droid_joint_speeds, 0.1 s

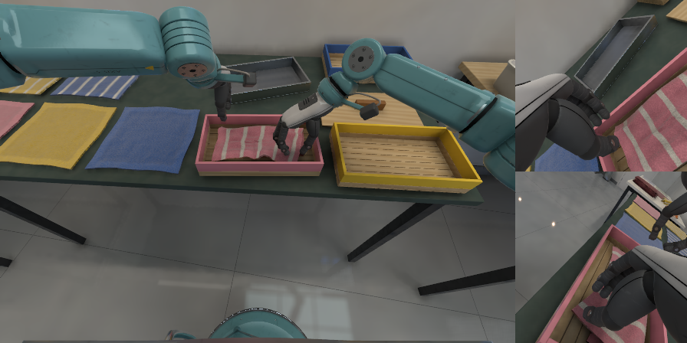R joints 86 32 -75 80 106 -72 -43, 531 -89 70, -16 0 -99, 4 100 -1, 24, tips 15 27 124, 21 66 125, 4 66 125. L joints 112 26 -103 97 -119 70 -100, 603 80 128, 0 0 -100, -100 1 0, 26, tips 15 -26 124, 21 -67 125, 4 -67 125. Torso joints 207. Base. Head 0 55. Camera 184 0 469, 57 0 -82, 0 -100 0

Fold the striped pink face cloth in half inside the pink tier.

[-0.05, -0.01, -0.01, -0.02, -0.02, 0.03, -0.04, 0.75, 0.000, 0.000, 0.000, 0.000, 0.000, 0.000, 0.000, 0.000, 0.000, 0.00, 0.00, 0.00, 0.00, 0.00, 0.00, 0.00, 0.73, 0.000, 0.000, 0.000, 0.000, 0.000, 0.000, 0.000, 0.000, 0.000, 0.000, 0.000, 0.000, 0.00, 0.00, 0.00]
